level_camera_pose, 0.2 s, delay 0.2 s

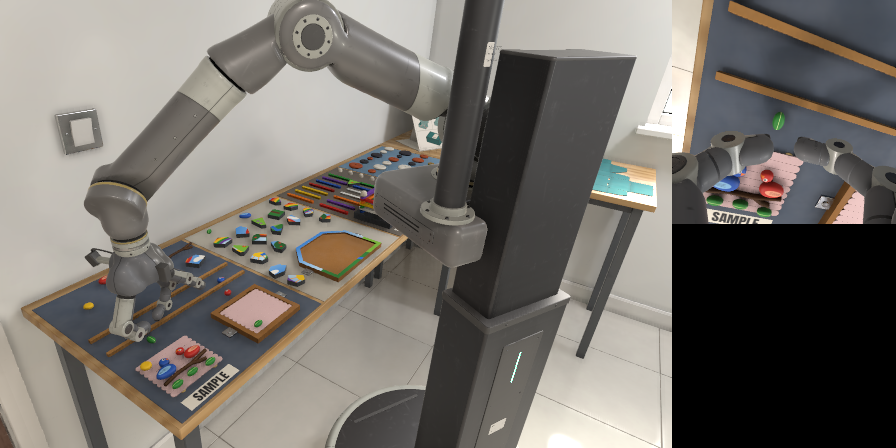R -333 570 663, 3 100 5, 29 -5 95, 17, tips 0 -21 158, 30 125 157, 0 19 160, -30 125 157. Base. Camera 1414, 2 45 89, 100 -4 0
R417642416503600505529495595017t500500500i500500500m500500500r500500500 B500500500

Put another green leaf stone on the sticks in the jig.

R415644416502600505535495594018r500501499
